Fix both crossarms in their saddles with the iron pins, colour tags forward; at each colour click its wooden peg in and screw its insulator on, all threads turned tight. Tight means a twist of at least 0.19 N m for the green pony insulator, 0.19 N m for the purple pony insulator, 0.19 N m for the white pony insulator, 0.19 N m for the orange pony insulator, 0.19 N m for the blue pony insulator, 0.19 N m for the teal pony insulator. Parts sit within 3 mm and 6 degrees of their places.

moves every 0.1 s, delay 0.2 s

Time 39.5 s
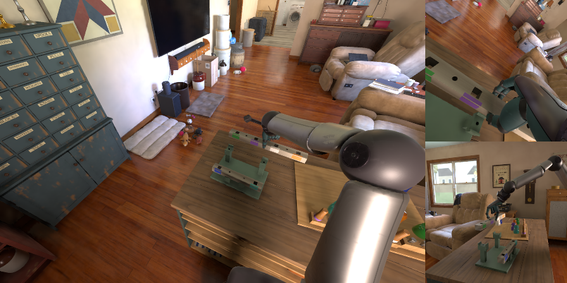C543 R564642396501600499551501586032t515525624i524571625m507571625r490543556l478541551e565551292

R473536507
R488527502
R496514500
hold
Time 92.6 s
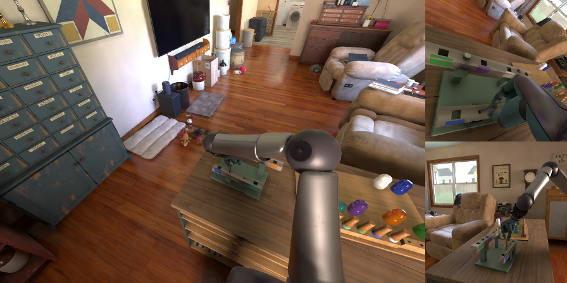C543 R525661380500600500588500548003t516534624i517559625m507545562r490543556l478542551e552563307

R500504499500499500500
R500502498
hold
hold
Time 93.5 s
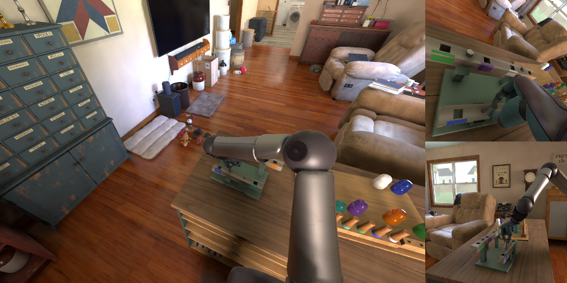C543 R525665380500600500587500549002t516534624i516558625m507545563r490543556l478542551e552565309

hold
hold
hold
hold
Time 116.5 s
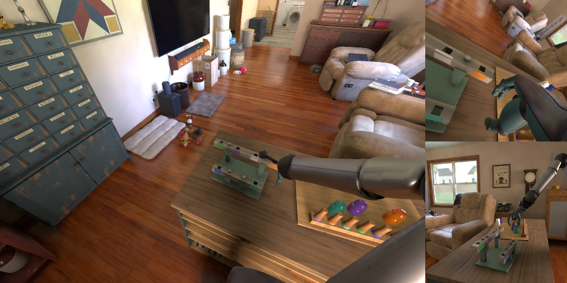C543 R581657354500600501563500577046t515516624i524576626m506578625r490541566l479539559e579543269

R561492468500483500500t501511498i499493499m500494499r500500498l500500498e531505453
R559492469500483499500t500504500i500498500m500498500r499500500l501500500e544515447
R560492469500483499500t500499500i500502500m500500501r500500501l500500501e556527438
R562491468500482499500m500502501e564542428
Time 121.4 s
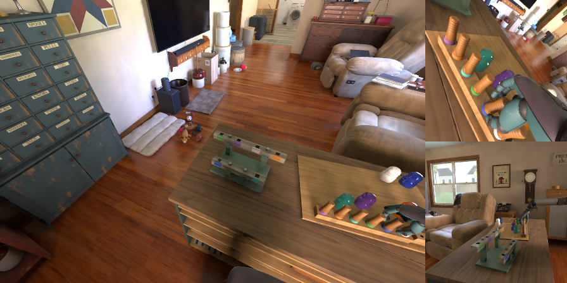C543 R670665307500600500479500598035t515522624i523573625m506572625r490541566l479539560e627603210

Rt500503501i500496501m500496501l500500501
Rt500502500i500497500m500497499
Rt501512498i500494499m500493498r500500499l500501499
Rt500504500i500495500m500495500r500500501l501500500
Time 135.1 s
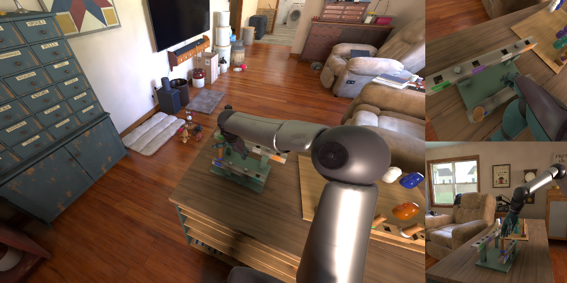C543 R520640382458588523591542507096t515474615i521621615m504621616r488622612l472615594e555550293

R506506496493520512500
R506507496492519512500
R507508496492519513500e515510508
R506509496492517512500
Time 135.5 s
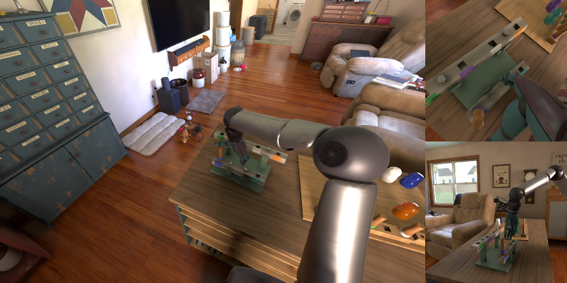C543 R521642381452584527583553482096t515474615i521621615m504621616r488622612l472615594e557552295

R505509496494514510500
R503507497
R501503498498504503500
hold
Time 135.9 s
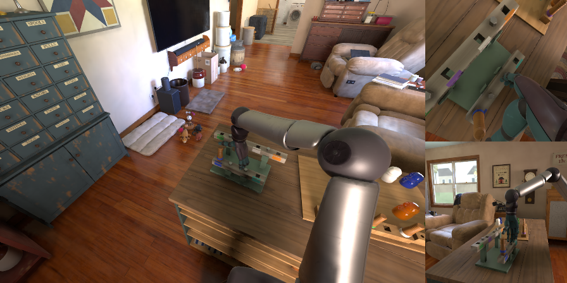C543 R523645381447580530570561463096t515474615i521621615m504621616r488622612l472615594e562555297

hold
hold
R501505498
R501511498
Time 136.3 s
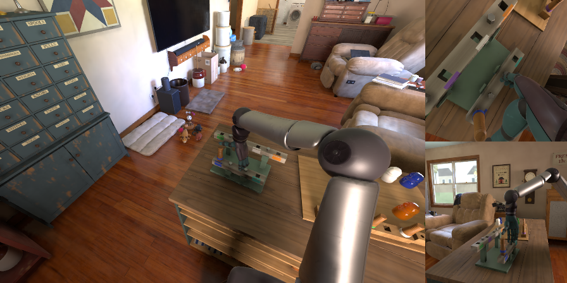C543 R523646381446579530569561461096t515474615i521621615m504621616r488622612l472615594e562555298

R501513498
R500512499500500499500t500500501r500498502l499501499
R501509499499500497500t500504502i500497501m500499500
R501507499498500496500t500502501i500497502m500497502r500497502l499500500
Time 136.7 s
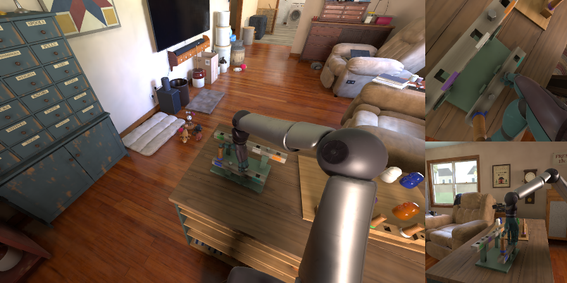C543 R523649380446579530569561461096t515474615i521621615m504621616r488622612l472615594e562556299

R501506499498500496500t500506503i500497502m500499501r500495503l500498502
R501507498498500496500i500498501
R501509498498500496500
R501511498
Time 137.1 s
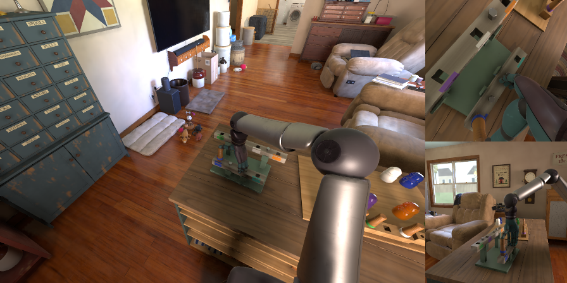C543 R523651381449581529571558460096t515473615i521618617m504619617r488617615l472613596e561557300

R501512498498500497500
R501513498498500497500
R500515498498500497500
R500517498498500497500
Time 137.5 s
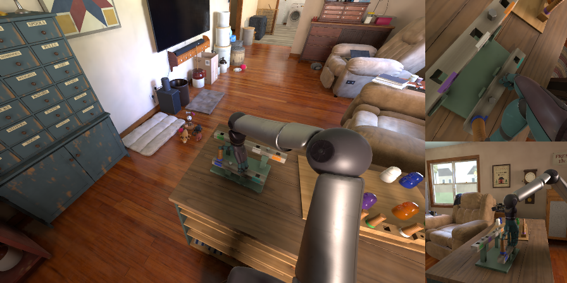C543 R523652381452583527573555459096t515474615i521616617m504616617r488615616l472612597e559558302

hold
hold
hold
hold
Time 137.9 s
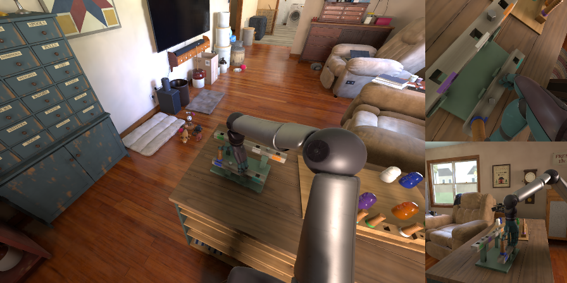C543 R524653381455585527574553459096t516473615i521614617m504614617r488615616l472612597e558559303

hold
hold
R500516499499500500500
R500518499498500500500
hold
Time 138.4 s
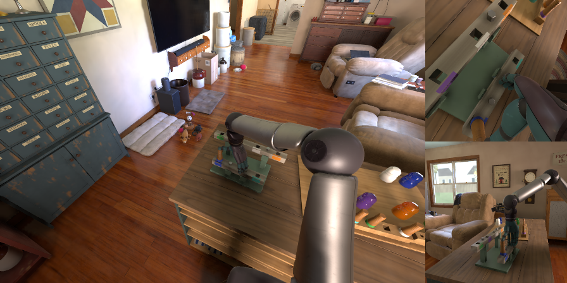C543 R524653381456586526575552458096t516473615i521614617m504614617r488615616l472612597e557559304

hold
R501517498499499501500
hold
hold
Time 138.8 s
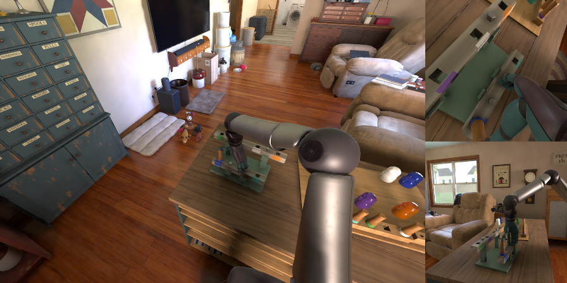C543 R524653381457587526576550458096t515473615i521614618m504614617r488615616l472612597e556560304

R501517499
hold
R501513499
R501503499
R501492499e506497497
R501481498e506494494
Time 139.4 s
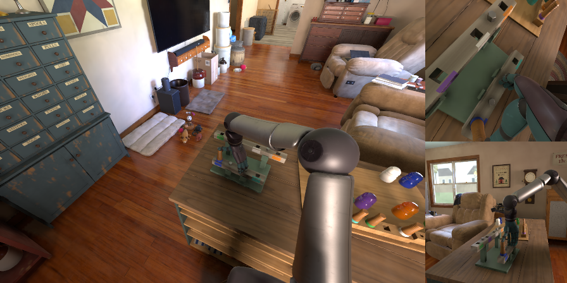C543 R524654381457587525576550458096t515473615i521613618m503613618r488615616l472612597e556560304

R501475498t500507503i500500501m500503499
R501479498i500499501r500501500l500501499
R500488498t500504501i500498501m500498500
Rt500497499i500499501m500497503
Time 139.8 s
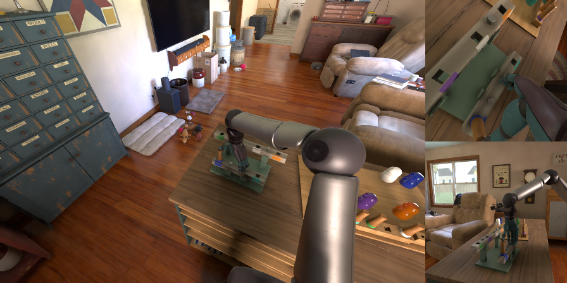C543 R524649380456587524575550458096t515479618i521617617m504619617r488615616l472612597e558558302

Rt500504502i500498501m500500501
Rt500496499i500502500
Rt500501501i501500500m500501500
hold
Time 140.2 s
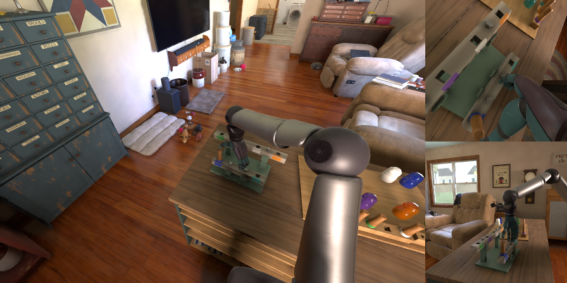C543 R524647380456586524575550458096t515482619i521614618m504617618r488616616l472611597e558557301

Rt500503502i501496503m501497502r499488503l499501500
Rt500505503i502495504m502493504r500450497l501473510
Rt500507504m502491506r501430473l505439500
Ri501490504m502491505r502441449l507431472
Rt500503501i501495502r502472454l505456455
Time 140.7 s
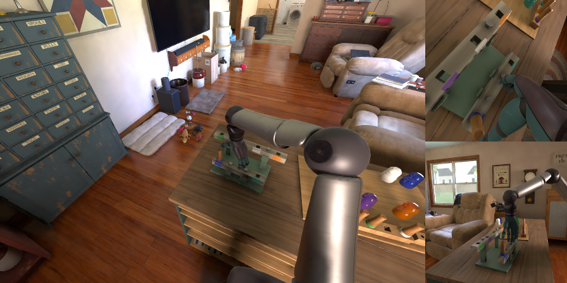C543 R524647380456586524575550458096t515483620i522613621m505615620r487598620l472606601e558557301

Rr500495475l502486464
Ri500499501r501500494l501499487
Ri500499501r501500498l501500498
Ri500499500r501500499l501500498
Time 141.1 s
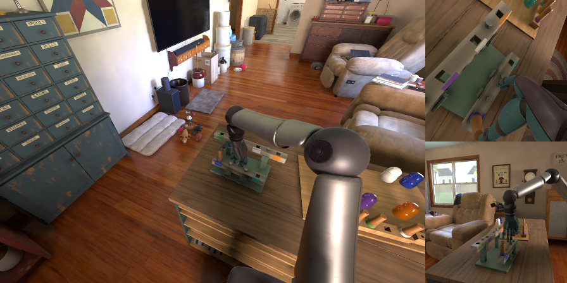C543 R524647380456586524575550458096t515488623i524606624m507606625r490540568l478538565e558557301

R502499498
R510498494502496498500
R521497488503491495500t500508502i500497500m500495500l500501498
R533496482505486493500t500518502i500491500m500488500
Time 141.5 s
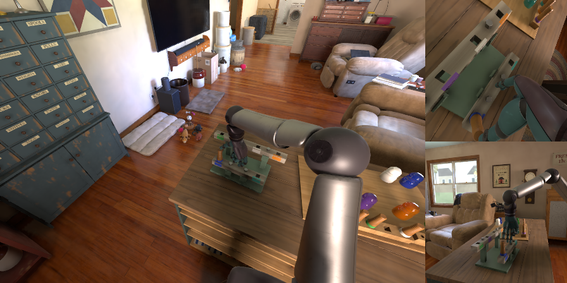C543 R524647380456586524575550458096t515488623i524603625m507606625r490540567l479538561e558557301

R541496477506482491500m500488500
R546497475507480490500t500512500m500488500
R547498474507479490500t500510499i500493498m500488500e513477465
R548499474506478490500t500511499i500491499m500488500e513479464
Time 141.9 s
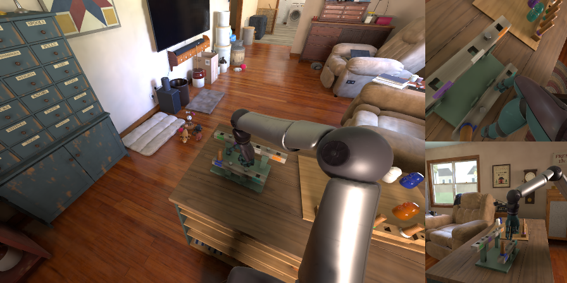C543 R532646375459588523583547470077t515503625i523593627m507596625r490540566l479539560e560552294

R548499474506478490500t500511500i500489500m500488500e511481464
R548499473506478489500t500504500i500488500m500489500e508482464
R548499473506478490500t500502500i500495500m500495500
R548499473505478490500t500502500i500495500m500496500
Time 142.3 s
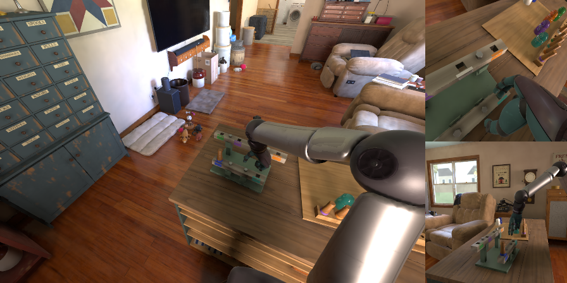C543 R548646367464591520592538496053t515515624i523583625m507582625r490540566l479539559e564544282

R548499474504478490500t500501500i500499500m500499500
R548499474504477490500t501511499i500494500m500494499r500500498l500500499
R547499474504477491500t501503500i500498500m500498500r500500499l500499500
R548500474504477491500t501512498i500494499m500494499r500500498l500500498
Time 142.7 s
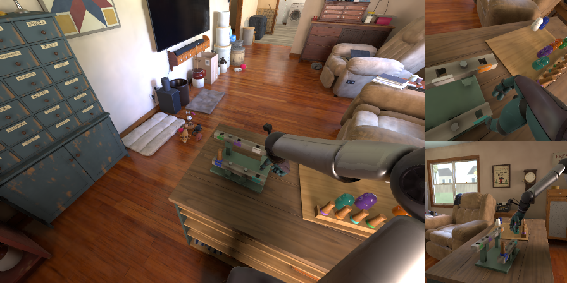C543 R564646359470594517594527522043t515518624i523576625m507575625r490540566l479539559e566539270

R548499474504477491500t500496500i500501500m500503500r500500501l500500501
R548500474503477492500t499495501m500503501
R548499473503477492500t499493501m500504501e511497474
R548499474502477492500e518500474
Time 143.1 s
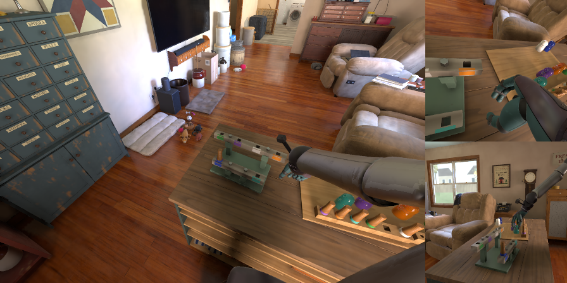C543 R580646350475596514587516547029t516526623i523571625m507570624r490540565l479539558e566536260

R547500474502476492500e528503472
R547500474501476492500e539508467
R548500474501476492500
R549499474501476493500
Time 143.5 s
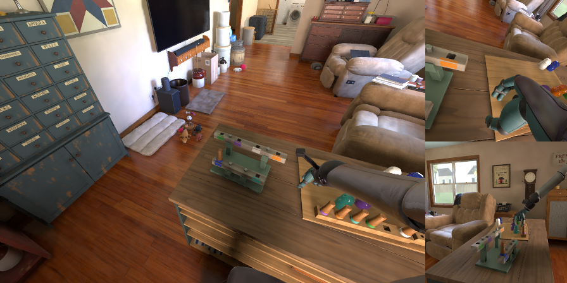C543 R595646342481598510573507568040t515520624i523574625m507574625r490540566l479539560e571535252

R549499473501476493500
R549499473501476493500
R549499473501476493500
R549500474500476493500
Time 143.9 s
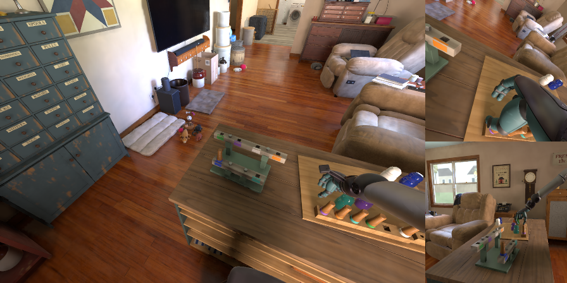C543 R611647333487599506551502586040t515520624i523574625m507574625r490540566l479539560e589542237

R549501474500476493500e550565445
R548502474499476494500e543566453
R547503474499476494500e536564463
R541506477498479495500e527553475
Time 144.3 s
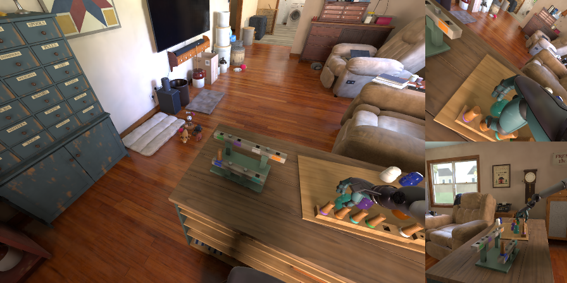C543 R627647325493600503526499596040t515520624i523574625m507574625r490540566l479539560e607559218

R533508481498482496500
R521507488499488497500
hold
R502501498
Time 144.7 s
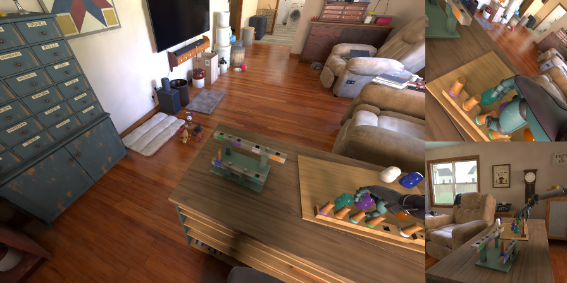C543 R641649317498600501502499600040t515520624i523574625m507574625r490540566l479539560e617578208

hold
hold
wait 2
R498499500
R497499501
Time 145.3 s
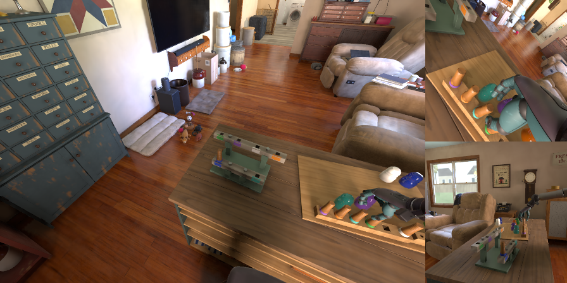C543 R644650316500600500496500600040t515520624i523574625m507574625r490540566l479539560e618582207

hold
hold
hold
R499512500
R500525499
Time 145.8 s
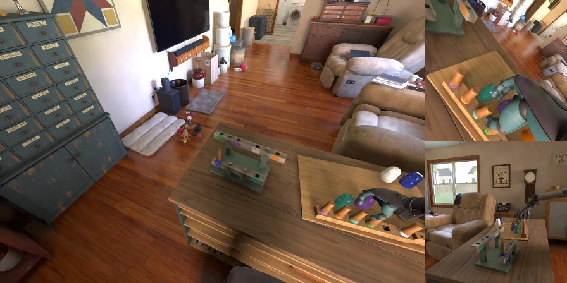C543 R643650316500600500496500600040t515520624i523574625m507574625r490540566l479539560e618581207

R500536499499500500500
R500538499m500499500
R499533500t501506499i500498500m500497499r500500499l500500499
R498526500t500502500m500498500r499500500l501500500
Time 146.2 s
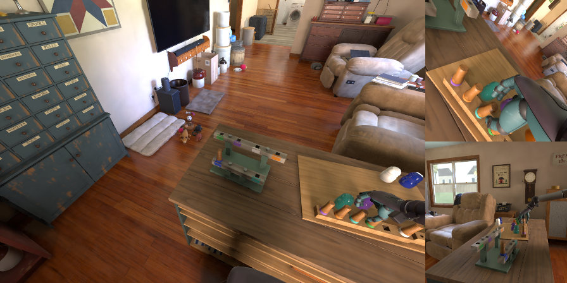C543 R644656316500600500497500600040t515520624i523574625m507574625r490540566l479539560e620583207

R498516499t501507499i500497500m500497499r500500499l500500499
R499507499t500498500i500501500m500501500r500500501l501500500
Rt500499500i501500500m500500501e501504498
Rt499503501i500495500m500495501
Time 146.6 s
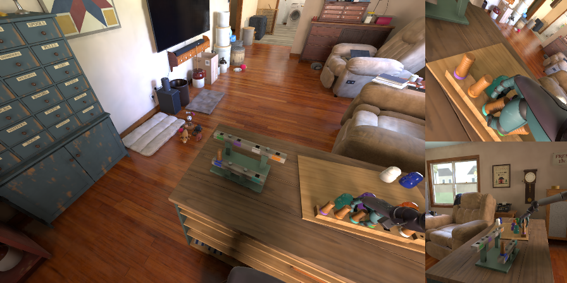C543 R643666316499600499496501600034t515523624i523572625m507572625r490540566l479539559e622587209

Rt500502500i500497500m500498500r500500499
Rt501517496i499492498m499492497r500500498l500500499
Rt500504500i500496500m500494500r499500500l499500500
Rt500501501m500496501
